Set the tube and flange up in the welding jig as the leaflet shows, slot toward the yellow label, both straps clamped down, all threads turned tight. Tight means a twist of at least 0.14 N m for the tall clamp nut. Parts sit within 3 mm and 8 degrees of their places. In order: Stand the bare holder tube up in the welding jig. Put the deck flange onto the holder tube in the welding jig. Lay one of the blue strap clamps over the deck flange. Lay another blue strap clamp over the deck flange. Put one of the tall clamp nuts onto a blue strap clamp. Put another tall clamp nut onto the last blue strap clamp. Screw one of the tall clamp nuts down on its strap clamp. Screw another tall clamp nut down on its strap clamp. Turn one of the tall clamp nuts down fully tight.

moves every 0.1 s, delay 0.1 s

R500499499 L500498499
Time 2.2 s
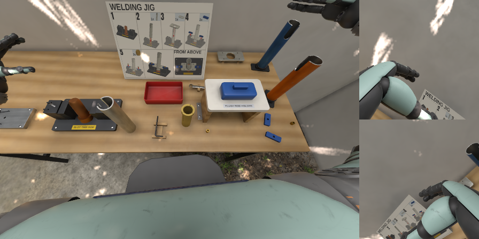C566 R572535341404495529524544587081t513490603i518589604m503590605e624578255 L399556318586493550550525417081t513510603i518411604m503411605e366560205 E494558

E507491
E522471
E537451
E540446
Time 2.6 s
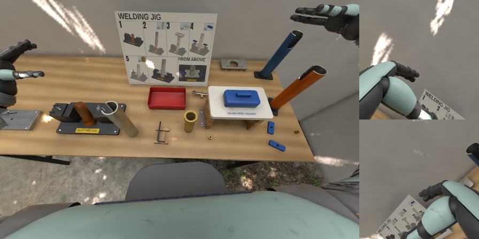C562 R577537336406495534528544585081t513490603i518589604m503590605e625579247 L404557322589493545546525415081t513510603i518411604m503411605e365561211 E497554

E529461
hold
hold
hold
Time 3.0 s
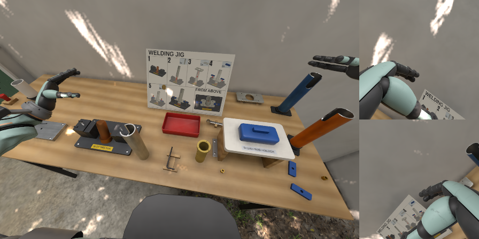C552 R590540323411495545538544581081t513490603i518589604m503590605e626582229 L416560330594493534535525410081t513510603i518411604m503411605e363564225 E504545

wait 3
L500499499
L501500501500499501500
L502503505499497505500
L504508512498495509500
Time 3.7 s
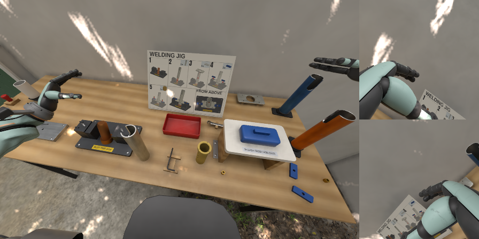C552 R590540322411495545539544581081t513490603i518589604m503590605e626582229 L416560331594494535535525410081t513510603i518411604m503411605e364565226 E505545

L506512518498493514500
L506515523497490519500
L506517527495489523500
L507518528494489527500
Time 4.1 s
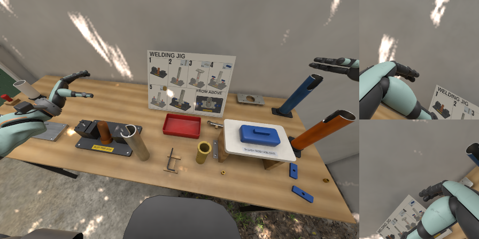C552 R590540322411495545539544581081t513490603i518589604m503590605e626582229 L419568341587518546539531413081t513510603i518411604m503411605e364569234 E505545

L506518527493488531500e505509529
L503516525493488533500e507510531
L501512522492490535500e508505534
L499507518492491536500e509502535
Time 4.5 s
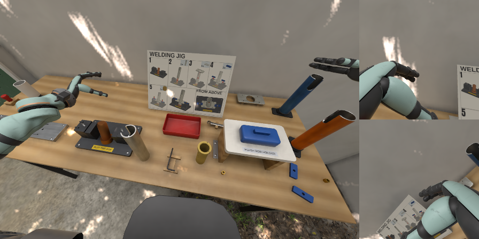C552 R590540322411495545539544581081t513490603i518589604m503590605e626582229 L420578353560558555537541416081t513510603i518411604m503411605e367572247 E505545

L497501513492492534500e509499533
L496496509493493532500e509496531
R500498498 L495492505494494529500e509495528
L495490502495495525500e508496523
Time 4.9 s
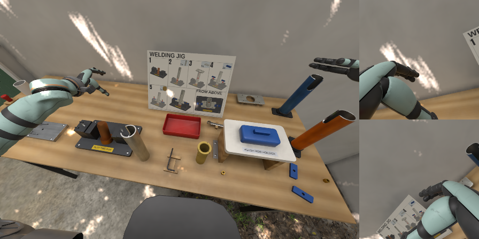C552 R590540322411495545539544581081t513490603i518589604m503590605e626582228 L418580359523582552525546415081t513510603i518411604m503411605e370572258 E505545

L496490501496496519500e507495519
L496492500497497513500e505496513
L498495499498499507500e503498507
L499497499
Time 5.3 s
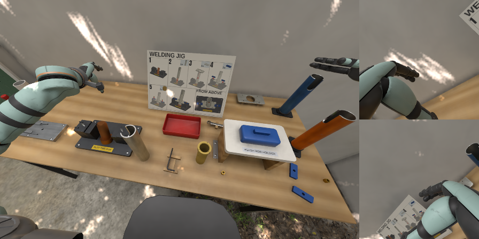C552 R590540322411495545539544581081t513490603i518589604m503590605e626582228 L415576360493588547516547413081t513510603i518411604m503411605e373569266 E505545

hold
hold
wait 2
L499498498
L499497498
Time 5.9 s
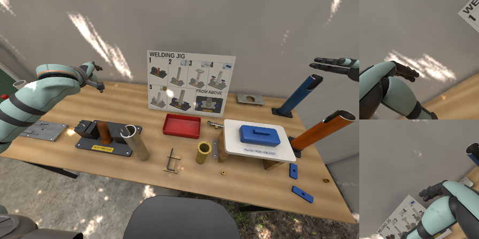C552 R590540322411495545539544581081t513490603i518589604m503590605e626582228 L414576360492588546515547413081t513510603i518411604m503411605e373569266 E505545

hold
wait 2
R499498499
R496495499500499503500
R491490500501497508500e500499505
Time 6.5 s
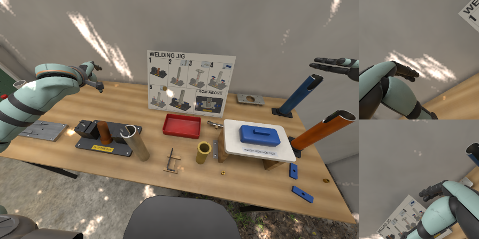C552 R590540322411495545538544581081t513490603i518589604m503590605e626583229 L414576360492588546515547413081t513510603i518411604m503411605e373569266 E505545

R484482501501495515500e501496507
R478475501500493522500e501494510
R473469501498490528500e500495514
R471462500495487535500e499494518
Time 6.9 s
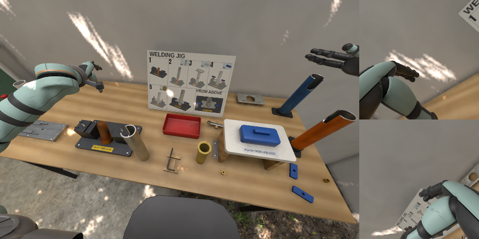C552 R583532323411475538522550584081t513490603i518589604m503590605e626581231 L414576359492588546515547413081t513510603i518411604m503411605e373569266 E505545

R472458499492484541500e499492519
R475455499487482547500e499491520
R481455502481479552500e499489522 L500499498
R486459507475476555500e498488523
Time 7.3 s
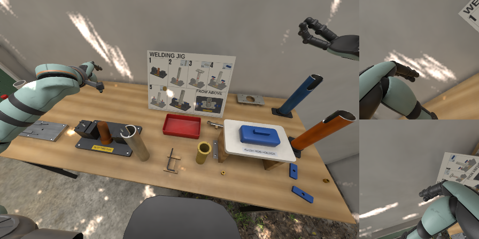C552 R571510323440425527460557571081t513490603i518589604m503590605e626575242 L414576359492588546515547413081t513510603i518411604m503411605e373569266 E505545

R492466513470475557500e498485522
R495475520465475559500
R497487527460475559500
R497501532457476558500
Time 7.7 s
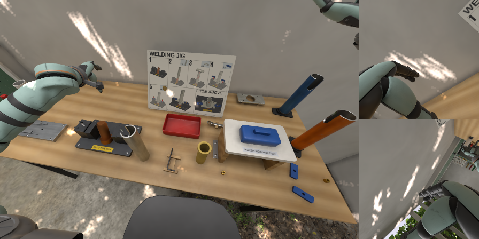C552 R570498330494414550408524530081t513490603i518589604m503590605e626570249 L414576359492588546515547413081t513510603i518411604m503411605e373569265 E505545

R496515535455479557500e497478517
R494527533453484555500e497476515
R493537528453490552500e497476514
R492545521455495547500e498476511
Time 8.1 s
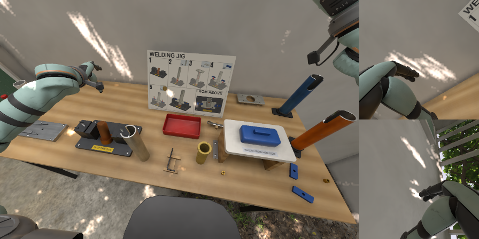C552 R569506347523476594414450508081t513490603i518589604m503590605e624561257 L414576359492588546515547413081t513510603i518411604m503411605e373569265 E505545

R493548512458501542500e498477509
R495548504461506537500e497477507
R497545497464510531500e497478506
R499539492469512526500e497482506
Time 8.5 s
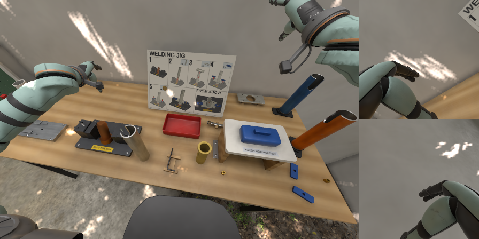C552 R566529354514550586460424551081t513490603i518589604m503590605e623552261 L414576359492588546515547413081t513510603i518411604m503411605e373569265 E505545

R501533489474512520500e497486505
R503526489479512515500e497487504
R503519489484510511500e497489503
R502513490488508507500
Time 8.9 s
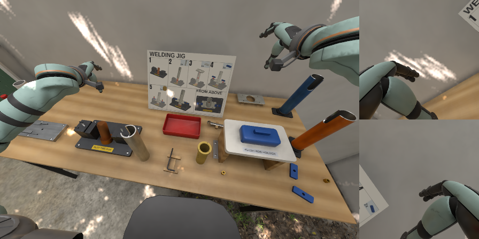C552 R566548349505584555498445584081t513490603i518589604m503590605e622544262 L414576359492588546515547413081t513510603i518411604m503411605e373569265 E505545

R502507493493505504500
L500498499
R500499499499500500500
hold
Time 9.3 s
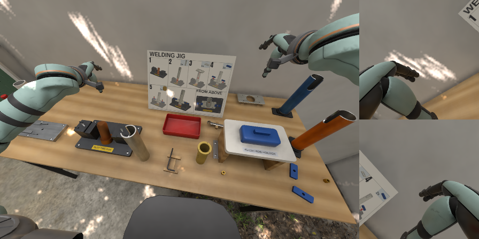C552 R566551347503588547506453588081t513490603i518589604m503590605e622543263 L414576359492588546515547413081t513510603i518411604m503411605e373569265 E505545

hold
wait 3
R501497497
hold
hold
